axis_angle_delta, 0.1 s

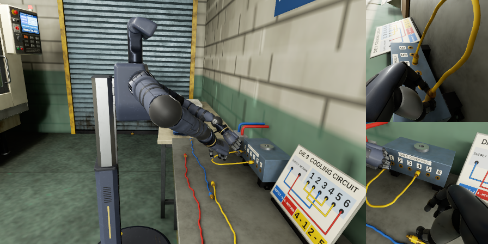R 413 -259 1020, 9 47 -88, 99 -15 2, 19, tips 15 23 124, 15 71 126, 6 44 75, -10 41 66, -21 39 60. L 648 -50 941, 67 -13 -73, 19 98 0, 4, tips 15 -33 124, 16 -59 125, 7 -45 62, -10 -43 56, -22 -41 51. Base. Camera -15 -1165 1459, 26 93 -27, 97 -26 3

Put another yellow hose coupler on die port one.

right position: -0.5 0.1 -0.1; rotation: 0.69 0.12 -0.72 4.1; gripper: 1.9; thumb: 0.0 0.0 0.0; index: 0.0 0.0 0.0; middle: 0.0 0.0 -0.1; ring: 0.0 0.0 0.0; little: 0.0 0.0 -0.1
left position: 0.3 -0.1 -0.2; rotation: -0.74 0.44 -0.50 0.1; gripper: 0.0; thumb: 0.3 -2.0 -0.7; index: 0.4 2.0 -0.8; middle: 0.0 0.0 0.0; ring: 0.0 -0.1 -0.1; little: 0.0 0.0 0.0
